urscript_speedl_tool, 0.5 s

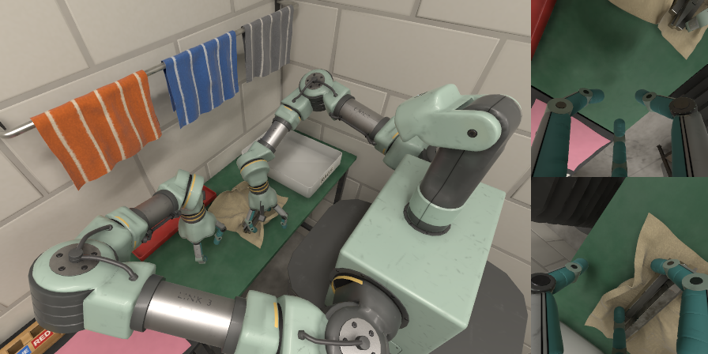R -11 782 557, 17 98 -9, -86 19 47, 95, tips 0 -56 147, 48 28 146, -48 28 146. L -187 695 411, 0 100 0, 85 0 52, 50, tips 0 33 146, 28 -16 147, -28 -16 147. Base. Camera 1625, -2 72 70, 100 3 0

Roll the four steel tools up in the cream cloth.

speedl(in_tool([-0.003, 0.026, -0.005, 0.00, 0.00, 0.02]), a=5) # right
rq_move(80) # right
set_thumb([0.000, 0.000, 0.000]) # right
set_index([0.002, 0.003, 0.003]) # right
set_middle([0.000, 0.000, 0.000]) # right
speedl(in_tool([0.000, 0.000, 0.000, 0.00, 0.00, 0.00]), a=5) # left
rq_move(166) # left
set_thumb([0.000, 0.000, 0.000]) # left
set_index([0.000, 0.000, 0.000]) # left
set_middle([0.000, 0.000, 0.000]) # left
set_base([0.000, 0.000, 0.000])
